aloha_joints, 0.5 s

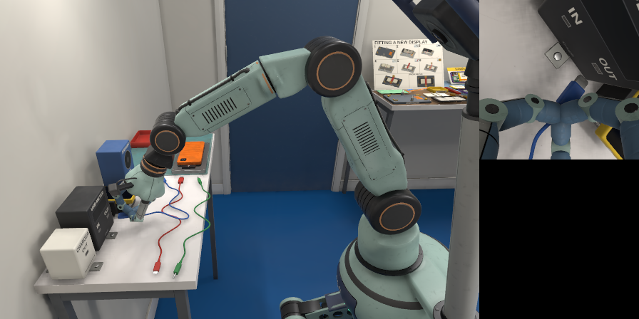R joints 1 10 96 -4 32 70, 601 -16 42, 49 -4 -87, 32 -92 23, 0, tips 0 -5 134, 6 4 132, -6 6 134. Torso joints 72. Base. Camera 352 607 516, -3 -88 -47, -100 4 -2
[0.011, 0.169, 1.667, -0.069, 0.561, 1.222, 0.00, 0.000, -0.005, 0.134, 0.006, 0.004, 0.132, -0.006, 0.006, 0.134, 0.072, 0.000, 0.000, 0.000]

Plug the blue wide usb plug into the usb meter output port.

[-0.019, 0.189, 1.647, -0.202, 0.558, 1.433, 0.01, 0.000, 0.008, 0.123, -0.006, -0.003, 0.121, 0.011, -0.006, 0.119, 0.072, 0.000, 0.000, 0.000]
